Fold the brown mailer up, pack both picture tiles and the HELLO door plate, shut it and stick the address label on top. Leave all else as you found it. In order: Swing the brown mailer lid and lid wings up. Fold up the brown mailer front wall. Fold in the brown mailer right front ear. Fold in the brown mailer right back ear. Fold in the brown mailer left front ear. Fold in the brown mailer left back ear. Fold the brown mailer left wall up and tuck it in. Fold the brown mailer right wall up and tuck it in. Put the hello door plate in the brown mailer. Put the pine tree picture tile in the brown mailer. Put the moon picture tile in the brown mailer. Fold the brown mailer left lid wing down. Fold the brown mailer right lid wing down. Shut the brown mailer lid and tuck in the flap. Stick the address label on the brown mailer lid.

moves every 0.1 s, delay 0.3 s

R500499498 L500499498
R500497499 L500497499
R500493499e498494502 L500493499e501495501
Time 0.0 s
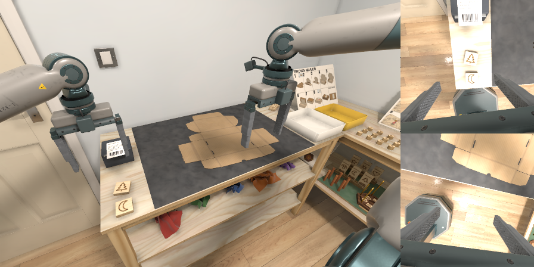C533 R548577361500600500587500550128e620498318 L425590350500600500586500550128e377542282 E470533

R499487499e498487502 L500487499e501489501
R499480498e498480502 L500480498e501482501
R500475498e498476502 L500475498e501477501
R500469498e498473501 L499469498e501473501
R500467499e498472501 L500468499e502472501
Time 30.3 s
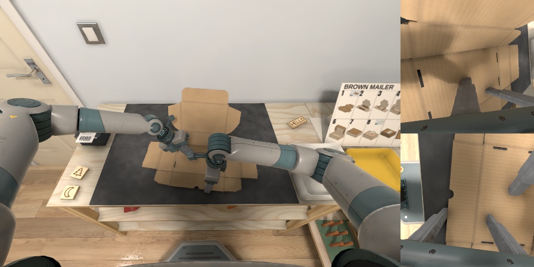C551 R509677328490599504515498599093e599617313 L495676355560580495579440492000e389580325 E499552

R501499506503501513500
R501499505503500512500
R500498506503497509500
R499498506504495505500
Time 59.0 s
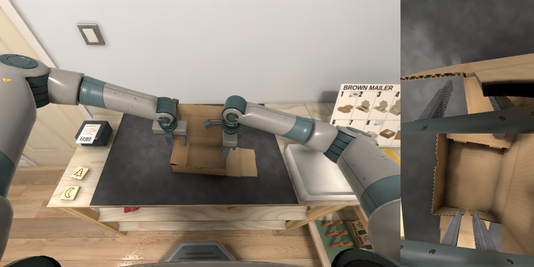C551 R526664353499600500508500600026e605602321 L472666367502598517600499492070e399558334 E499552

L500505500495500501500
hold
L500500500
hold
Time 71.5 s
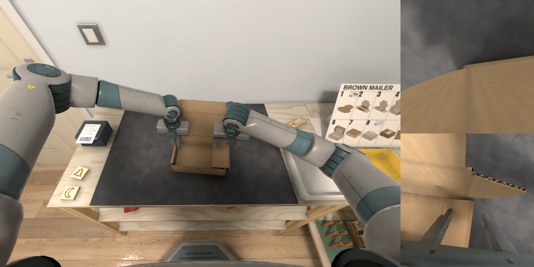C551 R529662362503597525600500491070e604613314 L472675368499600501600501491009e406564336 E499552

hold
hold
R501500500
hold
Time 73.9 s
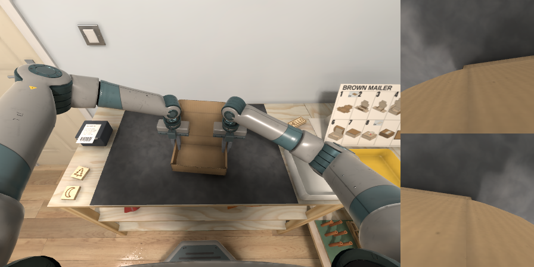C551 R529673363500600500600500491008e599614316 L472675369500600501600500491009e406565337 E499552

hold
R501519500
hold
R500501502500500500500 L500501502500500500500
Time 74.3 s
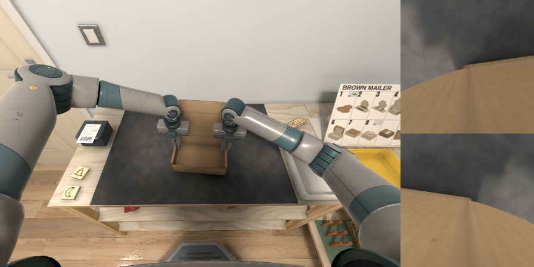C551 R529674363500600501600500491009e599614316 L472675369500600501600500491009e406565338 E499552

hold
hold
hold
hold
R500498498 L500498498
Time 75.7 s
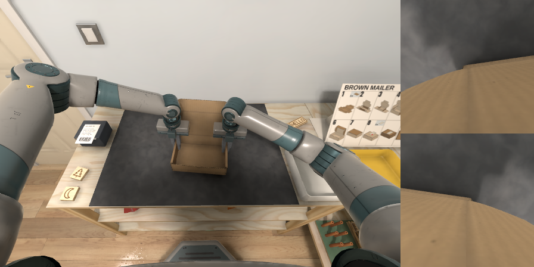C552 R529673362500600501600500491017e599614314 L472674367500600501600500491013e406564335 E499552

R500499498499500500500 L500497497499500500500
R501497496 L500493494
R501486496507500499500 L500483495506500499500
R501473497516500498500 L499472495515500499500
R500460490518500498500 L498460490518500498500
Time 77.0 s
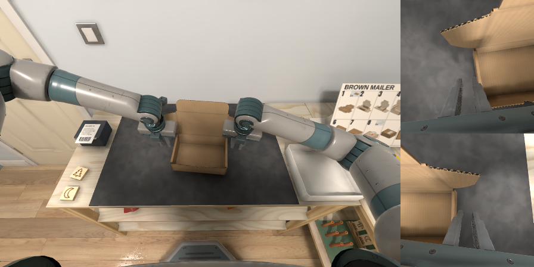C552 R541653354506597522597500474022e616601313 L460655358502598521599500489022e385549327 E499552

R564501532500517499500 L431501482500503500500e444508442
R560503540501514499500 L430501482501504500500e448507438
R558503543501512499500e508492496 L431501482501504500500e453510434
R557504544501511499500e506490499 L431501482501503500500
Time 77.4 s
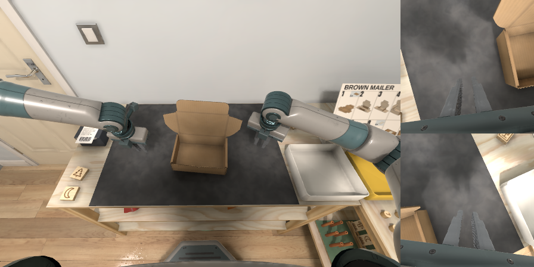C552 R566651357513597519583499444022e631594305 L436655351504597522599500485022e364548310 E499552

R557504544501511499500 L430501481501503500500
R557504545502511499500 L431500482501503501500
R556504545502511499500 L431501482501503501500
R556504545502510499500 L431500483501503500500
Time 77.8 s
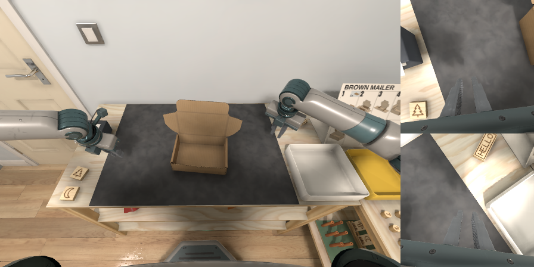C552 R587652372517597516573498432022e636590302 L411656345505597523598499481022e346551286 E499552

R556505545502510499500 L431501482501503500500
R556504545502510499500 L438500484501503500500
R555504544502511499500 L449500486
R550504539501510499500 L467499491
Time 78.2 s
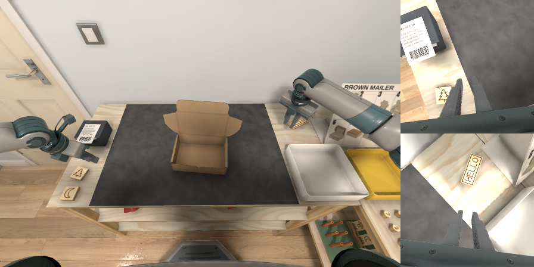C552 R607654389519597514563499422022e635588304 L387656339506597524597500477022e337552262 E499552

R541504533501508499500 L484500495500501501500
R526502522
R513500511
hold
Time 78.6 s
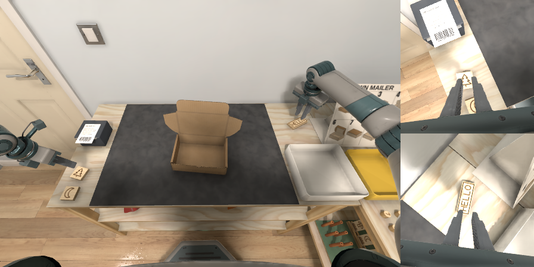C552 R626656404521597512552499414022e628586313 L368657334507597525597499474022e334553247 E499552

R500499499501500499500
hold
R500500499
hold
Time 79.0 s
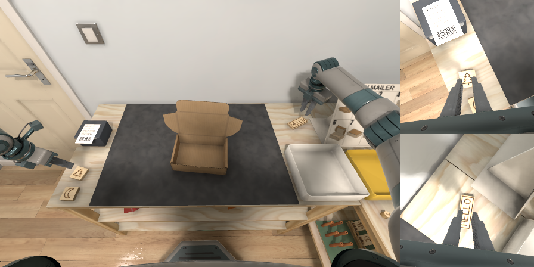C552 R633656410522597511548499413022e623584317 L366657334507597525596500473022e334553246 E499552

hold
hold
R501498499 L500499498
hold
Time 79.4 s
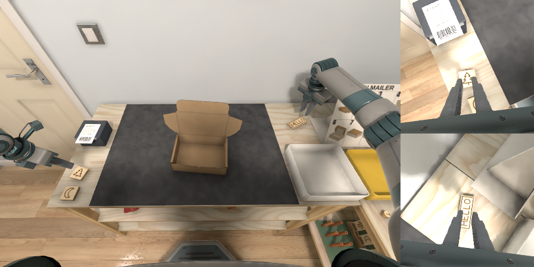C552 R633657410523597512548499412022e623584317 L366657334507597525596500473022e334553246 E499552

hold
hold
R500500499500500500540 L501499499500500500540
R500500499500500500540 L501499499500500500540
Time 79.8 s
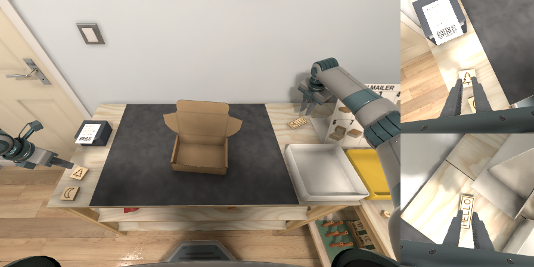C552 R633656410523597512548499412022e623584317 L366657334507597525596500473022e334553246 E499552

R500499499500500500540 L501499499500500500540
R500499499500500500515 L500499499500500500525
hold
hold
R501499498
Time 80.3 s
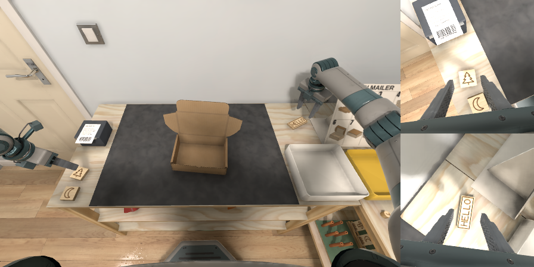C552 R633656410523597512548499412077e623584317 L366657334507597524596500473077e334553246 E499552

hold
R501500498
R500512499 L501511500501499500500
R500528500501500500500 L501527501501498500500
R500541500 L501540501
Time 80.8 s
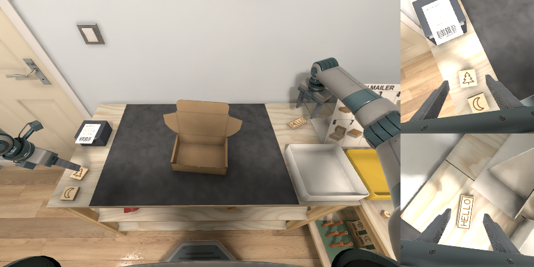C552 R633656410523597512548499412077e623584317 L366657334507597524596500473087e334553246 E499552

R501545501 L501543501
R500540500 L501538501501499500500e505513522
R501532499 L501531499
R500520498 L501519498
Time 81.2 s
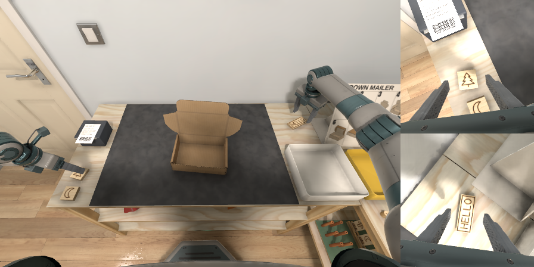C552 R633666410523597512548500412077e621588317 L366667334506597525597500475087e334554250 E499552

hold
L501501499500500500500
hold
hold
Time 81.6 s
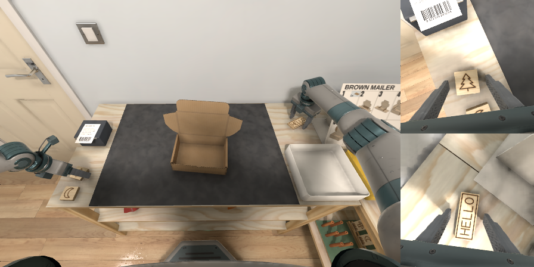C552 R633677410523597512548500412077e616592318 L366677334506596526597500476087e336557256 E499552

R500499499500500500460 L500499499500500500460
R500499499500500500460 L500499499500500500460
R500499499500500501460 L500499499500500500460
R500499498500500501490 L501499499500500500490
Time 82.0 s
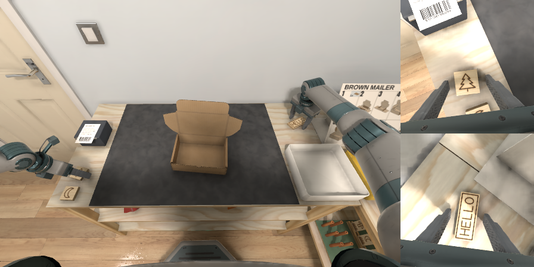C552 R633677410523597512548500412077e615593319 L366677334506597525597500476086e336558257 E499552

R500499498500500500490 L501499499500500500490
R501499498500500500490 L501499499500500500490
R501498499 L500498499
R501485499 L500486499
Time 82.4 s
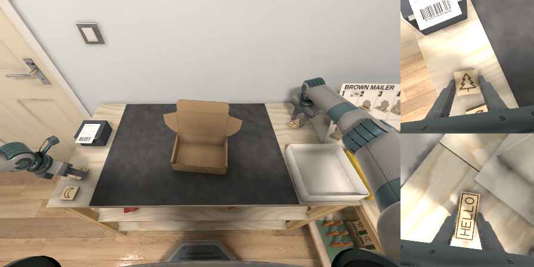C552 R633677410522597512548500412044e615593319 L366677334507597525597500476054e336558257 E499552

R500468499 L500470499
R500451498e518480496 L501455500
R499442496e519476496 L501447499
R489446488500496500500e524480490 L502443499
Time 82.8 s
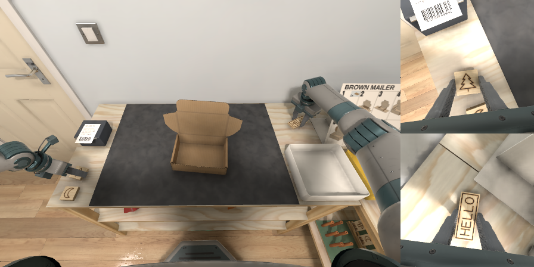C552 R633675410523597512548500412044e616592318 L366675334507597525597500476054e336557256 E499552

R477454479500491500500 L505441500
R465471467500486500500 L521453504500499500500
R457484459499484501500 L541471507
R452495454499482501500 L558488510500498501500
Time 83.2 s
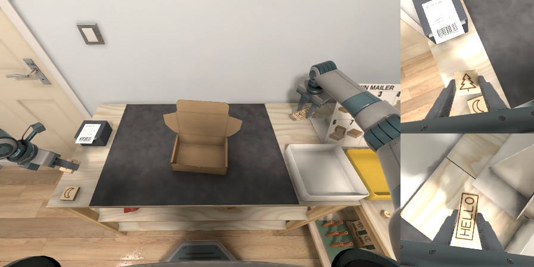C552 R631657409523596514550500414044e624586316 L367657334507596526597500476054e334554247 E499552

R449499453499481501500 L565498512500498500500
R449500453499481501500 L567502512500498500500
R448499453499481501500 L566503511500498499500e516502559
R449499452498481501500e510502486 L566503511500498499500e520502563
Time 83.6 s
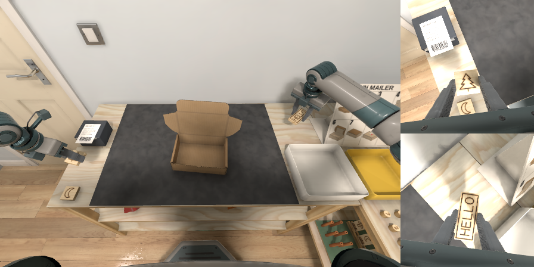C552 R616651395520596519567501425044e635586306 L381647337505597526598501478054e334552250 E499552

R448500452499481501500e507502490 L566503511500498499500e526503563
R448499452499481501500 L566503511500498500500e530507565
R448500452499481501500 L567503511500498500500e534507565
R448499452499480500500 L566503511500498500500
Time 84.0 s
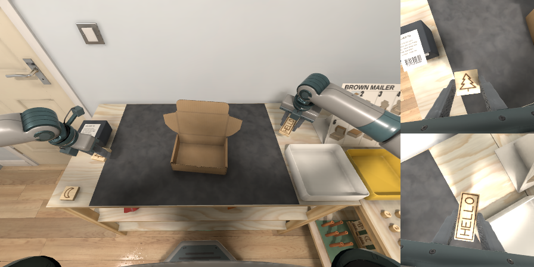C552 R598650378515596522582500443044e641587297 L404648342505597526598500481054e339553270 E499552

R448500452499480500500 L566502512500498499500
R448499453499481501500 L566502512501498499500
R448499453499481501500 L566503511501497499500e552510556
R452499456499483501500 L566503511e555509553
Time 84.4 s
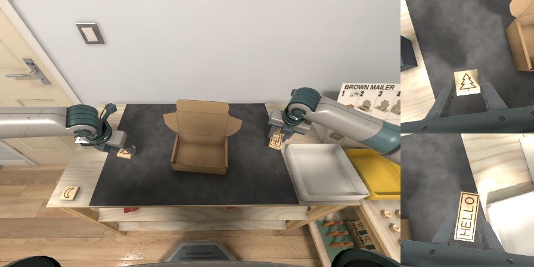C552 R580650362510596525593500464044e642588295 L427649346504597525599500483054e350555293 E499552

R460499463499485500500 L566502511500498500500e558511549
R474499475499490500500 L565503511500498500500e560513544
R486499487 L566503511500497500500e561512540
L566503512e561512535
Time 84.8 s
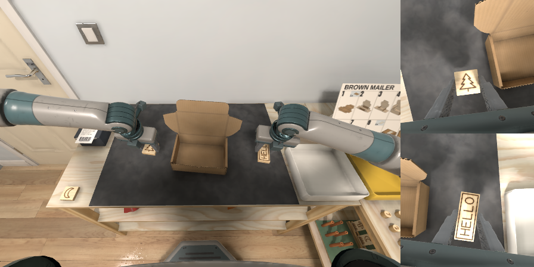C552 R563650346504596526599500485044e639593296 L451651351503596526599500486054e367559313 E499552

L565502511501498499500e561511530
L559502510501498499500e556510524
L549501508e548508518
L532500505e533505511
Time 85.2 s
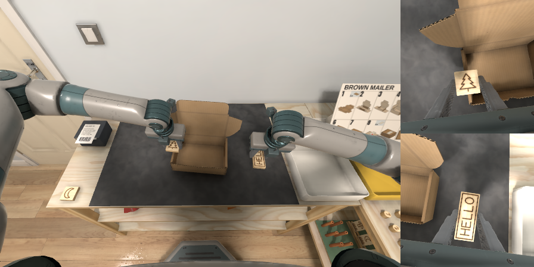C552 R557650341502597525600500491044e636595298 L474653355502597526599500489054e389563328 E499552

L516499502
hold
L499499499
hold
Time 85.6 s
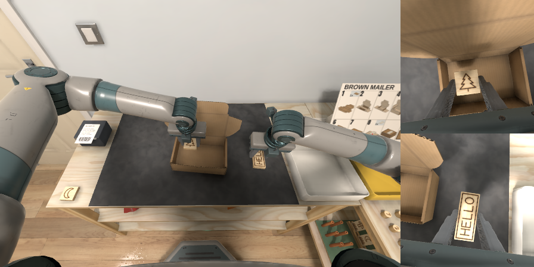C552 R557650341502597525600500491044e635595298 L490653358502597526600500491054e406566335 E499552

L499499499500499500500
hold
hold
hold
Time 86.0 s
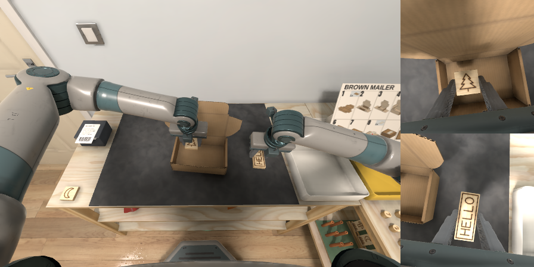C552 R557650341502597525600500491044e636595298 L491653358503596526600500491054e407566335 E499552

hold
L499511506500501500500
L499524512
L499535513500502500500
R499499499 L499539510500501500500
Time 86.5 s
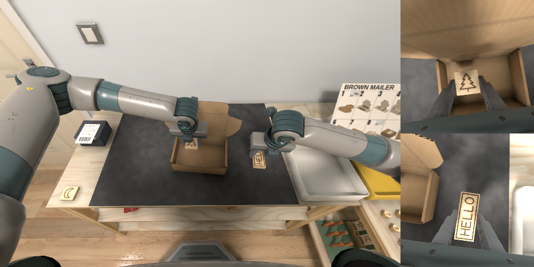C552 R557650341502597525600500491044e636595298 L491653359502596526600500492054e407566335 E499552

L500539505e508523497
L499538501
L499529499
L499520498
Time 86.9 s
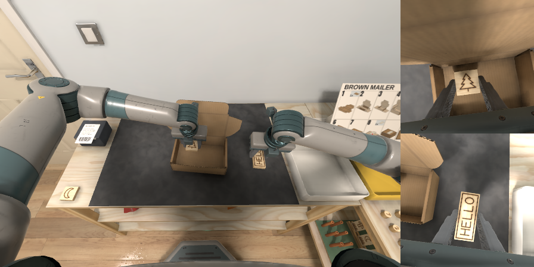C552 R557650341502597525600500491044e636595298 L490666363502597525600500490054e409572334 E499552

L499510499
hold
R499499499
hold
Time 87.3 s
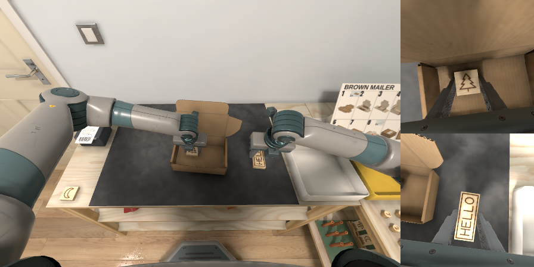C552 R557650341502597525600500491044e636595298 L490676363502597526600500490054e411579333 E499552

hold
L499501499500500500514
hold
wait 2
R491499501 L500491498
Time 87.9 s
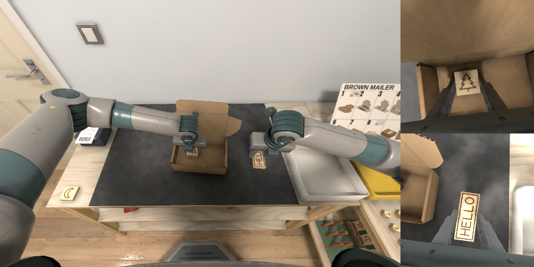C552 R557650341502597525600500491044e636595298 L490676363503597526600500490058e411580333 E499552

R477500505 L500478496
R461502509 L499461494499500500500e495476505
R450503513 L498447491e493467506
R444504515 L489444487e484464503
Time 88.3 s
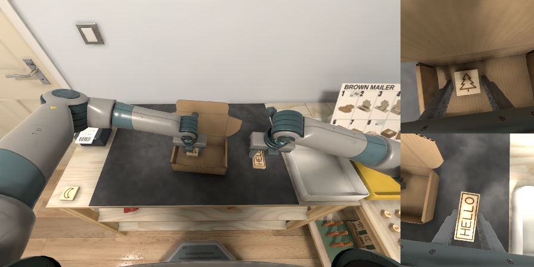C552 R557650341502597525600500491044e635595298 L490676363502597526600500490068e410580333 E499552

R442503515501501500500 L474452481e471469496
R442503514e446505535 L456468476e456478487
R441503514e448496536 L442484474500499500500e445487479
R446503514e451495531 L434496473e439493470
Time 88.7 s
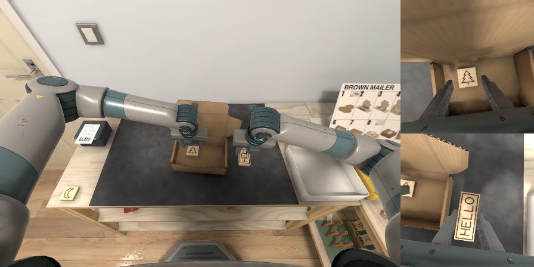C552 R544651345502597525600500491044e621601309 L490663361503597525600500490068e407570334 E499552

R454502512e457500522 L431501473500498500500e438496464
R468501508e469502512 L431502473e438496460
R483500503 L432502472e440494455
L433502472499499501500
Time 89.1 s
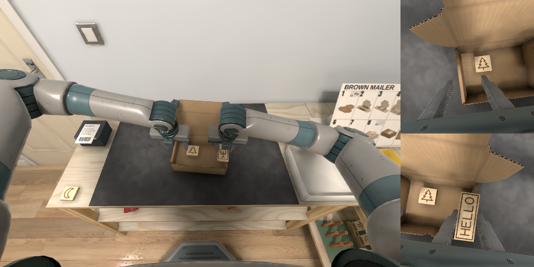C552 R521653351503597526600500490044e602602321 L472652352503597526600500491068e389564328 E499552

R500499499 L433502473
L433502473499498501500
L432502473
L432502473e453490431
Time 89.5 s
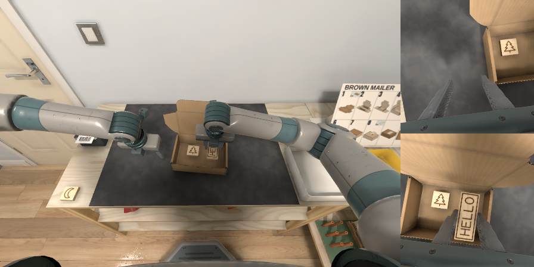C552 R513653353503597526600500490044e594603324 L448653343502597526600500492068e367562312 E499552

L432502473500499500500e458488427
L433501473
L433502473500498501500
L433501473500498501500
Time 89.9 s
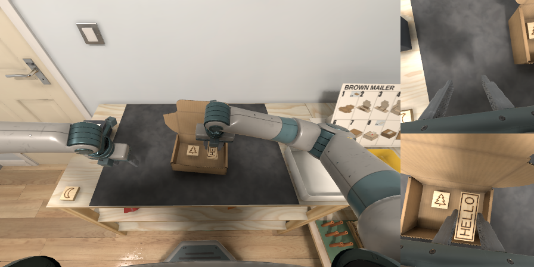C552 R513653353502597526600500491044e595603324 L424654334502597525600500494068e348560288 E499552

L433502474
L433501473
L433502473500498500500
L438501475
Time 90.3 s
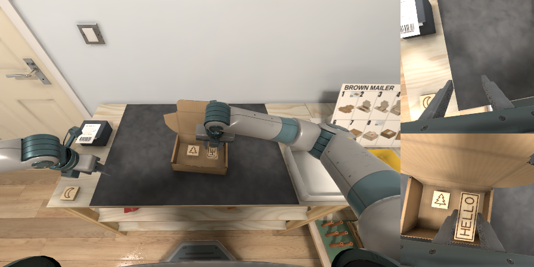C552 R513653354502597526600500491044e595603324 L400655324501597525600500496068e337556261 E499552

L446501478
L462500485e502498466
L479499491
hold
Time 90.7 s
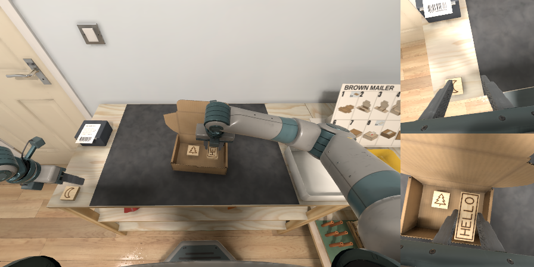C552 R513653354502597526600500491044e595603324 L376657315501597525600499497068e334553235 E499552

hold
hold
hold
hold
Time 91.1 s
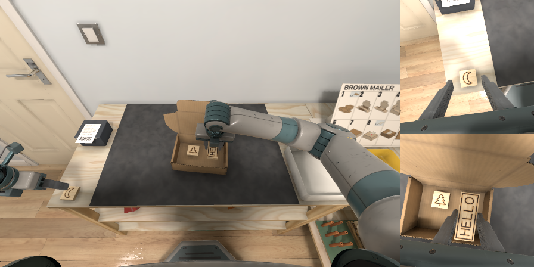C552 R513653354502597526600500491044e595603325 L366657312501597525600499497068e334553225 E499552

hold
R502499499
hold
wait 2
R501512500 L502515501501499501519
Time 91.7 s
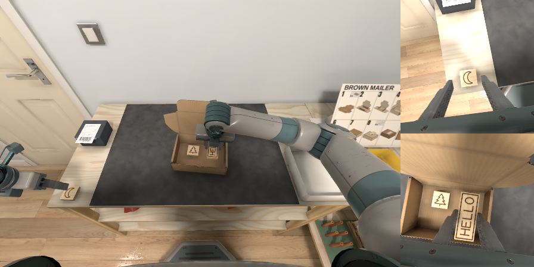C552 R513653354502597526600500491044e595603324 L366657311501597525600500498068e334553225 E499552

R502525502 L503531502501498501500
R502537503 L504543502
R502539502 L503543502
R501539500 L502537501500499500500
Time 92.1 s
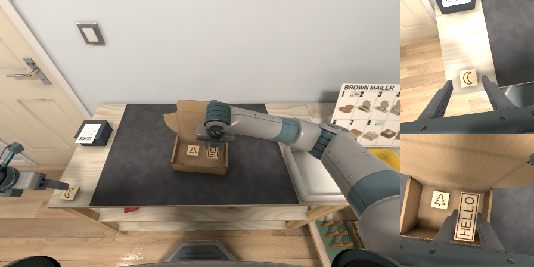C552 R514654354502597526600500491044e595603324 L366658312500597526600500498085e334553226 E499552

R501536499e499513491 L501529499
R501528499 L501517498
R501519499501500500500
R501509499
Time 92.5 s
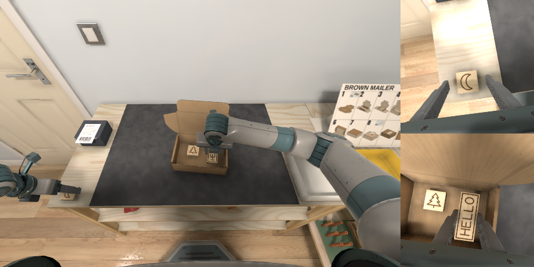C552 R514668355503597525600500490044e595609320 L367673313500597526600501500087e334555237 E499552

R501503499
R501500499
hold
hold
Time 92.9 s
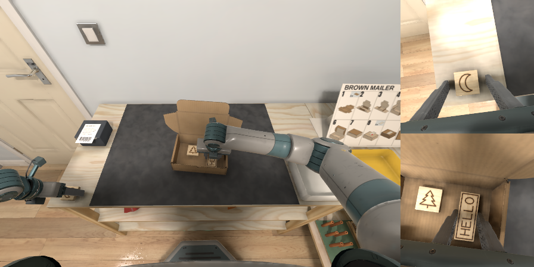C552 R514676355503596526600500490044e595612318 L367678313500597526600500500087e334556241 E499552

R501499499500500500515 L501499500500500500460
R501499499500500500514 L501499500500500500460
L501499499500500500460
L501498499501500500460
L501498499501500500490
L501499499500500500490
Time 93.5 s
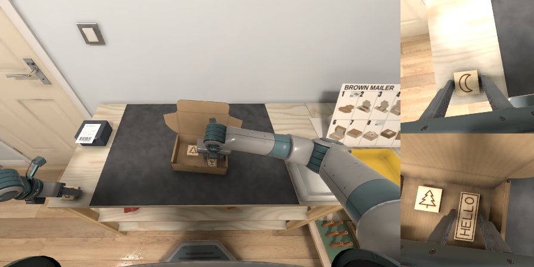C552 R514676355503597526600500490058e595612318 L367678313500597526600500500054e334556241 E499552

R501493499 L501499499500500500490
R501483499
R501468500 L501490499
R500455499 L501474499
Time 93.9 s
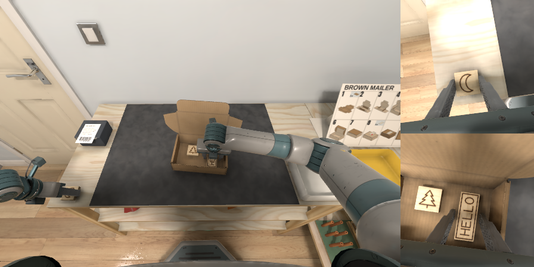C552 R514676355503597526600500490058e595612318 L367678313500596526600500500054e334556240 E499552

R505447498e503477515 L501458499
R513446495e510474513 L501448499
R528456492 L509446501
R544473487 L521450505
